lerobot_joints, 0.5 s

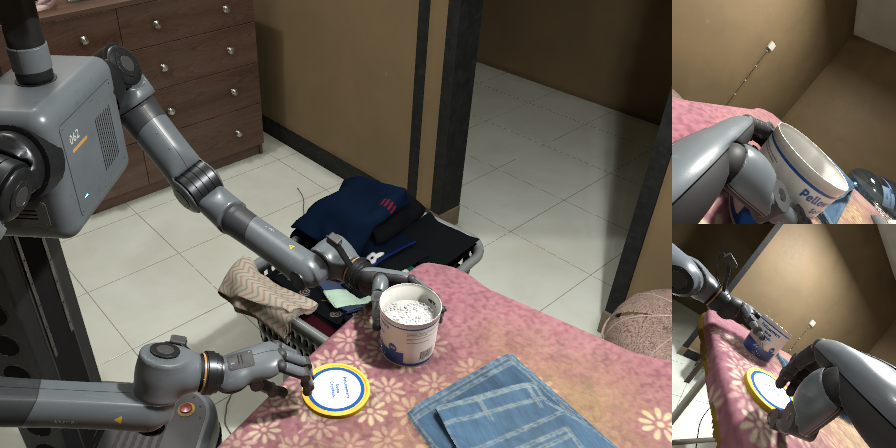R joints -19 61 -13 109 -52 3 104, 520 -289 39, 52 20 -83, 78 30 55, 26, tips 17 25 124, 25 68 124, 6 68 124, -14 68 121. L joints 33 -3 -33 57 12 1 84, 706 -142 63, 25 -95 -17, -97 -24 -10, 96, tips 16 7 123, 29 -110 122, 6 -104 124, -17 -99 121. Torso joints 612. Camera 668 -1021 859, -8 82 -56, 100 9 -1
{"right_j1.pos": -18.6, "right_j2.pos": 61.2, "right_j3.pos": -13.2, "right_j4.pos": 108.7, "right_j5.pos": -52.1, "right_j6.pos": 2.8, "right_j7.pos": 103.7, "right_grip.pos": 27, "right_thumb_x.pos": 16.7, "right_thumb_y.pos": 25.3, "right_thumb_z.pos": 123.6, "right_index_x.pos": 25.4, "right_index_y.pos": 67.7, "right_index_z.pos": 124.4, "right_middle_x.pos": 5.6, "right_middle_y.pos": 67.9, "right_middle_z.pos": 124.3, "right_ring_x.pos": -14.5, "right_ring_y.pos": 68.0, "right_ring_z.pos": 121.3, "left_j1.pos": 33.3, "left_j2.pos": -3.2, "left_j3.pos": -32.6, "left_j4.pos": 57.1, "left_j5.pos": 12.1, "left_j6.pos": 0.6, "left_j7.pos": 83.9, "left_grip.pos": 100, "left_thumb_x.pos": 16.5, "left_thumb_y.pos": 7.4, "left_thumb_z.pos": 123.5, "left_index_x.pos": 29.5, "left_index_y.pos": -109.8, "left_index_z.pos": 121.6, "left_middle_x.pos": 5.6, "left_middle_y.pos": -103.6, "left_middle_z.pos": 124.5, "left_ring_x.pos": -17.3, "left_ring_y.pos": -99.4, "left_ring_z.pos": 120.7, "t1.pos": 611.7}

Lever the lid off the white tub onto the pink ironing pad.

{"right_j1.pos": -25.2, "right_j2.pos": 73.4, "right_j3.pos": -7.2, "right_j4.pos": 116.6, "right_j5.pos": -46.5, "right_j6.pos": -0.6, "right_j7.pos": 108.9, "right_grip.pos": 65, "right_thumb_x.pos": 16.7, "right_thumb_y.pos": 4.4, "right_thumb_z.pos": 123.7, "right_index_x.pos": 27.8, "right_index_y.pos": 88.8, "right_index_z.pos": 124.5, "right_middle_x.pos": 5.6, "right_middle_y.pos": 89.2, "right_middle_z.pos": 124.3, "right_ring_x.pos": -16.3, "right_ring_y.pos": 89.1, "right_ring_z.pos": 121.4, "left_j1.pos": 33.0, "left_j2.pos": -2.8, "left_j3.pos": -32.8, "left_j4.pos": 57.9, "left_j5.pos": 12.1, "left_j6.pos": 0.3, "left_j7.pos": 84.0, "left_grip.pos": 100, "left_thumb_x.pos": 16.5, "left_thumb_y.pos": 8.4, "left_thumb_z.pos": 123.4, "left_index_x.pos": 29.5, "left_index_y.pos": -111.0, "left_index_z.pos": 121.1, "left_middle_x.pos": 5.6, "left_middle_y.pos": -105.6, "left_middle_z.pos": 124.4, "left_ring_x.pos": -17.3, "left_ring_y.pos": -100.4, "left_ring_z.pos": 120.7, "t1.pos": 611.8}
